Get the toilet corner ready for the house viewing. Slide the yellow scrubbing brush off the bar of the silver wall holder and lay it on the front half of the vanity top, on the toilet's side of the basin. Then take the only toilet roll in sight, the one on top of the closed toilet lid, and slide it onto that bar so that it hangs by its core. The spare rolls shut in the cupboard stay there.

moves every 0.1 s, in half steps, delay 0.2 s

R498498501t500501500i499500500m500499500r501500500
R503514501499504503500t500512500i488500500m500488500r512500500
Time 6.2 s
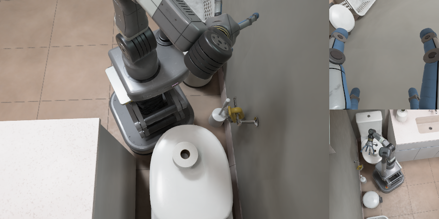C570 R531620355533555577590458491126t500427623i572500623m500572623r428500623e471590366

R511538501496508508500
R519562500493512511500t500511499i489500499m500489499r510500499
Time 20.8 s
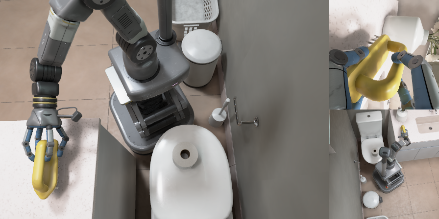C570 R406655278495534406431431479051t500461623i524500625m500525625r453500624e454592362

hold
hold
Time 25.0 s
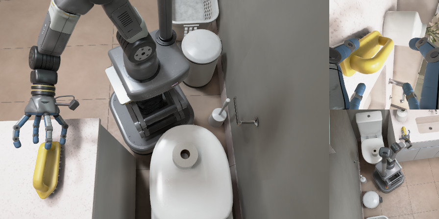C570 R405651287495534406430432479096t500445623i555500623m500554623r445500623e457591366

R603494500515482495500
R606506495515480495500
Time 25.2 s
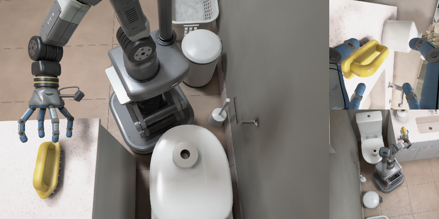C570 R414647290499538408430433473096t500445623i555500623m500554623r445500623e466590370

R603516492515480495500
R599528487517480493500
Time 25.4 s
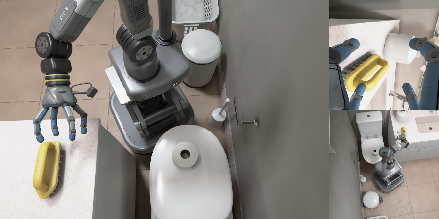C570 R425646290505543410431436465096t500445623i555500623m500554623r445500623e473590375

R596538484516480491500
R589550482517480488500
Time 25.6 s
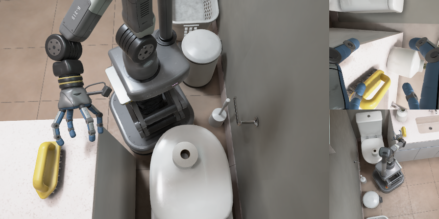C570 R437648289512548413433440457096t500445623i555500623m500554623r445500623e476591379

R582558480517482486500
R577566479519484488500
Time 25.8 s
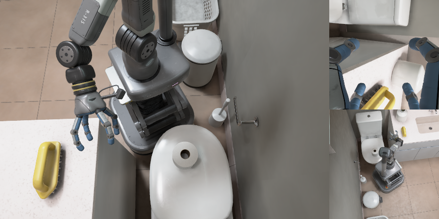C570 R448652287520553417434445449096t500445623i555500623m500554623r445500623e475591381

R570572482520486489500
R565578487520488489500
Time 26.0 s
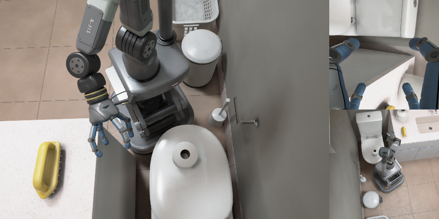C570 R457659285528556422435451441096t500445623i555500623m500554623r445500623e472591378

R558584492518488492500
R552588498517488494500
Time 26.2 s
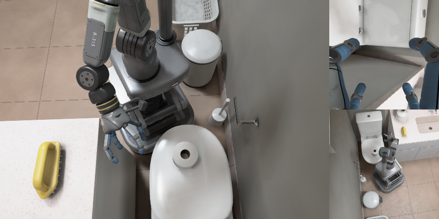C570 R464665283533560427437457436096t500445623i555500623m500554623r445500623e468590372

R547590502518488496500
R545592509518490496500
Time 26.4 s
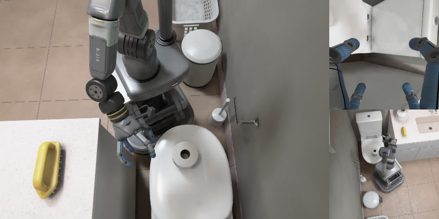C570 R472677281540565435439466429096t500445623i555500623m500554623r445500623e465591363

R545592515515492495500
R543590522515494493500
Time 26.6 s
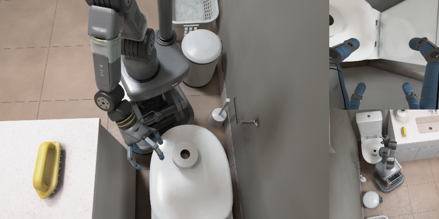C570 R478687281544568441442472424096t500445623i555500623m500554623r445500623e463593354

R543588528516496491500
R545586534516498491500
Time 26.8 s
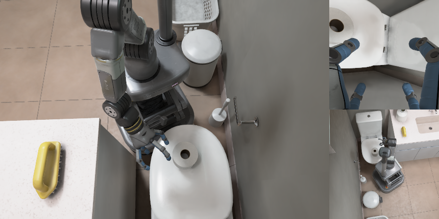C570 R483698283547571447444478421096t500445623i555500623m500554623r445500623e462596343

R544584538514500491500
R543584543512502492500
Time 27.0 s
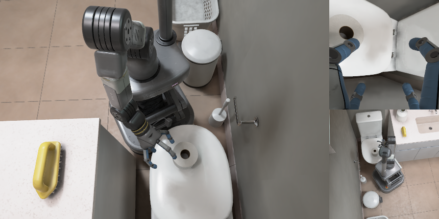C570 R488708286550572452444485418096t500445623i555500623m500554623r445500623e463602334

R539584542513504494500
R531582536510504497500
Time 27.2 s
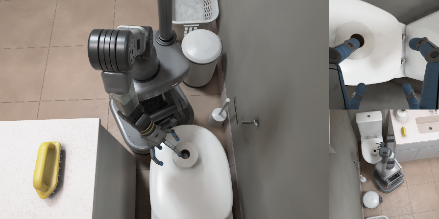C570 R494718290553573456444491418096t500445623i555500623m500554623r445500623e465608325

R521572527506504500500
R515556514504502501500
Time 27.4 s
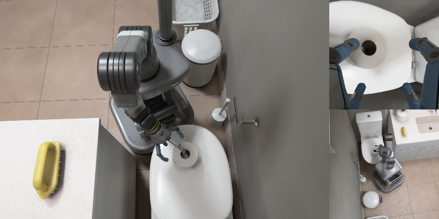C570 R498727295554573459443497418096t500445623i555500623m500554623r445500623e468617317

R510538505
R503516503
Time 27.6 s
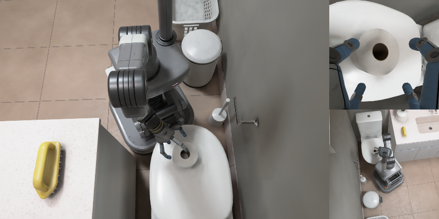C570 R501736298554574460442499419096t500445623i555500623m500554623r445500623e472626311

hold
R498498501
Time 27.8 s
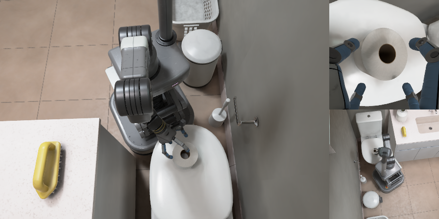C570 R503741298554575461442499419096t500445623i555500623m500554623r445500623e473631309

hold
Rt500498502m500504501r496500501
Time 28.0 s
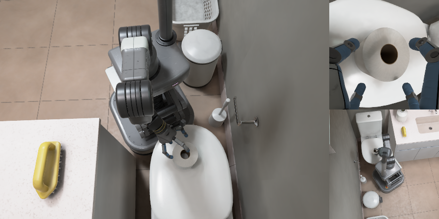C570 R503741298554575461442499419096t500445623i555500623m500554623r445500623e474631308

Rt500496502r488500499
Rt500496501m500504501r483500496
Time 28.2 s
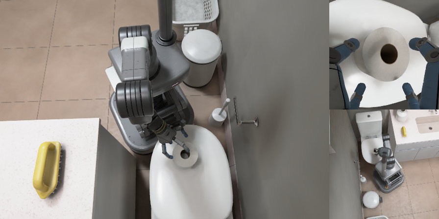C570 R503741298554575461442500419096t500445623i555500623m500555623r445500623e474632308

Rt500493500m500505500r484500495
Rt500493500m500505501r487500496
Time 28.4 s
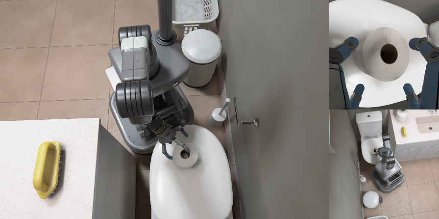C570 R503741298554575461442500419102t500442625i555500623m500558624r438500623e474632308

Rt500493499m500505500r491500497
Rt500493499m500505500r493500498
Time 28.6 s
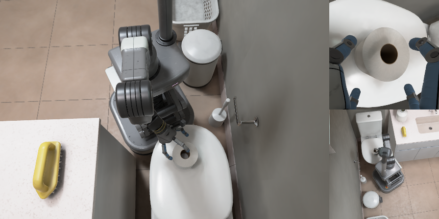C570 R503741298554575461442500419108t500439625i555500623m500560624r429500620e474632308

Rt500493498m500506499r494500498
Rt500493498m500506499r495500498
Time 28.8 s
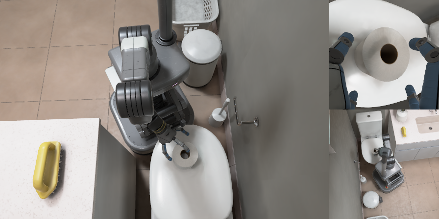C570 R503741298554575461442500419116t500434624i555500623m500564624r423500619e474631308

Rt500494498m500506499r495500498
Rm500506499r495500498
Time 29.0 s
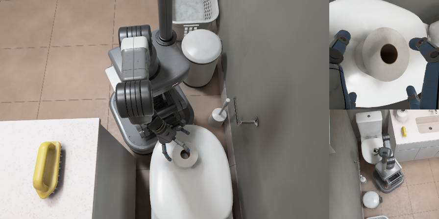C570 R503741298554575461442500419124t500430623i555500623m500567624r420500618e474631308

Rt500498500m500505499r496500498
Rr496500498
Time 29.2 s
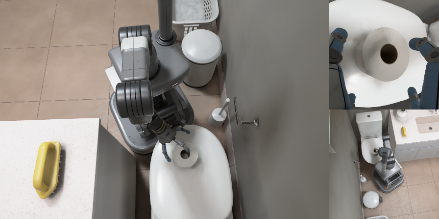C570 R503741298554575461442500419126t500427622i555500623m500570623r418500617e474631308

R503502497r496500498
R511518490
R520530483r498500499
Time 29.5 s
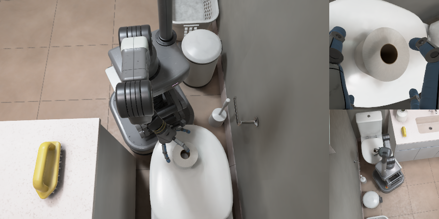C570 R503741298554575461442500419126t500425622i555500623m500574623r415500615e474631308

R524536477501500497500
R522536478
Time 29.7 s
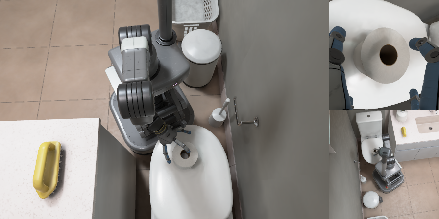C570 R504743297554575461441500419126t500425622i555500623m500575622r411500614e475633308

R518532484
R515528489
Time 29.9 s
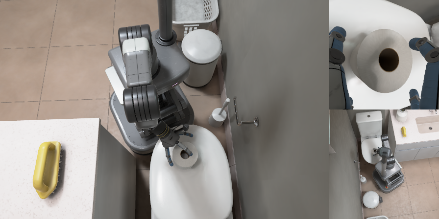C570 R507747294554574461441500419126t500425622i555500623m500575622r411500613e478637307

R512524492
R508518493
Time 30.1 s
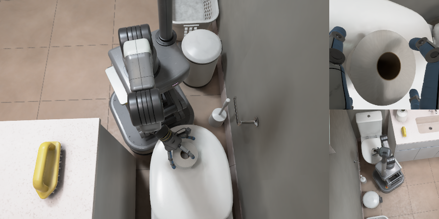C570 R509751292555574461441501419126t500425622i555500623m500575622r411500613e480641306

R503508497
hold
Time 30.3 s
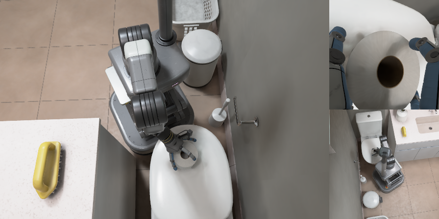C570 R510753292555574461441501419126t500425622i555500623m500575622r411500613e481644305

hold
hold
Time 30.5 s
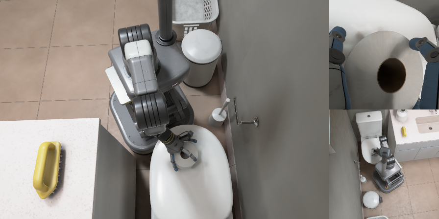C570 R511755291555574461441501419126t500425622i555500623m500575622r411500613e482645305

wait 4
Rt500502500m500498500
Rt500507502m500490503
Rt500508502
Rt500508502m500490503
Rt500507502m500490502
